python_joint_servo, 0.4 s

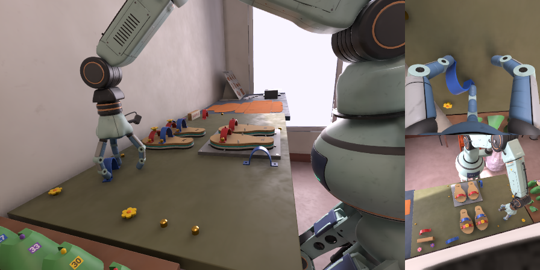R joints -14 49 76 -1 48 -128, 565 154 21, -1 2 -100, -79 61 2, 79, tips 0 -47 147, 41 23 146, -41 24 146. Torso joints 261. Base. Camera 161 571 254, 33 -90 -29, -94 -32 -8
arm.servo_j([-0.246, 0.847, 1.319, -0.023, 0.833, -2.231])
arm.gripper.move(0.079)
arm.move_thumb(0.000, -0.047, 0.147)
arm.move_index(0.041, 0.023, 0.146)
arm.move_middle(-0.041, 0.024, 0.146)
torso.move(0.261)
base.move(0.000, 0.000, 0.000)

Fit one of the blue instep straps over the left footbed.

arm.servo_j([-0.247, 0.821, 1.321, -0.023, 0.855, -2.230])
